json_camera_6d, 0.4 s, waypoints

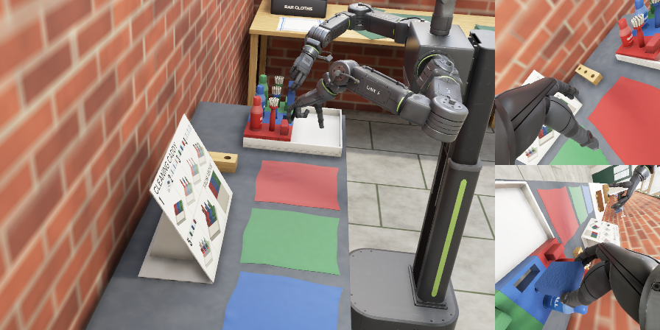R 167 -291 2131, -54 70 47, -12 48 -87, 57, tips 13 6 104, 20 75 105, 6 75 105, -8 34 48, -18 34 44. L 173 -127 1722, -4 87 50, 93 21 -29, 81, tips 12 8 104, 20 -86 105, 5 -86 106, -9 -34 56, -18 -33 50. Base. Camera 996, 4 -87 -50
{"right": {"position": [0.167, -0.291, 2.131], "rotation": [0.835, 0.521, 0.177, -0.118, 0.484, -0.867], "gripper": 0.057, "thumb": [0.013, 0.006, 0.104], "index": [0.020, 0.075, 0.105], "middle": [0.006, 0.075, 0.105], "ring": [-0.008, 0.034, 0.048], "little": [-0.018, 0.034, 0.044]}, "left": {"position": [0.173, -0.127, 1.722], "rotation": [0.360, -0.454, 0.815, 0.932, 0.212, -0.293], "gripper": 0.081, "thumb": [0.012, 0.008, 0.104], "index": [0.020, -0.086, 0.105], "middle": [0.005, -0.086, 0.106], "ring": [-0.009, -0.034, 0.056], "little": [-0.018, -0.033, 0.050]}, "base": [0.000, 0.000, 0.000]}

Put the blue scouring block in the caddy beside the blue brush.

{"right": {"position": [0.153, -0.242, 2.162], "rotation": [0.835, 0.520, 0.178, -0.117, 0.485, -0.867], "gripper": 0.043, "thumb": [0.014, 0.021, 0.104], "index": [0.019, 0.068, 0.105], "middle": [0.005, 0.068, 0.104], "ring": [-0.008, 0.034, 0.047], "little": [-0.018, 0.034, 0.044]}, "left": {"position": [0.173, -0.127, 1.722], "rotation": [0.360, -0.454, 0.815, 0.932, 0.213, -0.293], "gripper": 0.080, "thumb": [0.012, 0.008, 0.104], "index": [0.020, -0.086, 0.106], "middle": [0.005, -0.087, 0.106], "ring": [-0.009, -0.033, 0.055], "little": [-0.018, -0.033, 0.049]}, "base": [0.000, 0.000, 0.000]}
